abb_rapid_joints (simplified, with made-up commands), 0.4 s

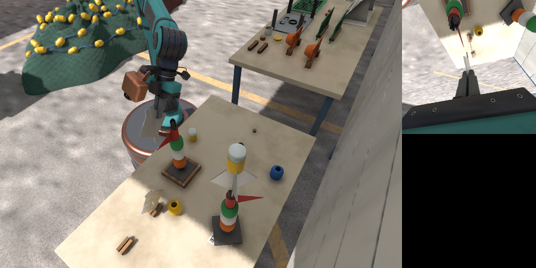R joints 62 -7 95 -22 75 56, 266 -557 453, -19 -42 -89, 91 -42 0, 2. Camera 529 -1069 981, -15 64 -75, 98 19 -4
MoveAbsJ [61.8,-6.7,95.5,-22.5,74.7,55.6], v10, fine, tool0;
g_MoveTo 2.2;

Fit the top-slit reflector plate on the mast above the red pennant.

MoveAbsJ [54.1,-11.4,95.8,-23.4,82.1,61.0], v300, fine, tool0;
g_MoveTo 0.1;
